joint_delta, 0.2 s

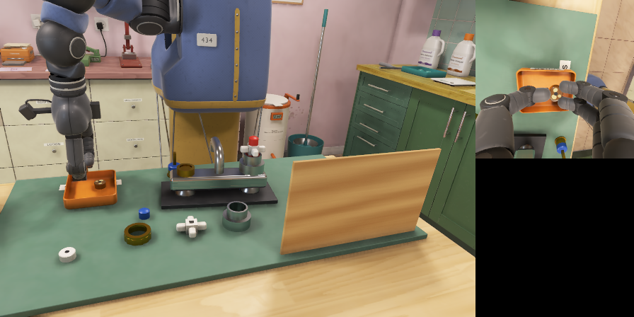R joints 124 53 -130 113 -77 19 -41, 650 -404 65, -15 -1 -99, -99 -7 15, 12, tips 0 -18 158, 15 16 161, -15 16 161. Torso joints 621. Base. Camera 1365 -271 410, -88 26 -41, 25 97 6

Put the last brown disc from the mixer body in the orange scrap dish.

R491500500502507488505488t500510494i500490494m500490494 B500500500
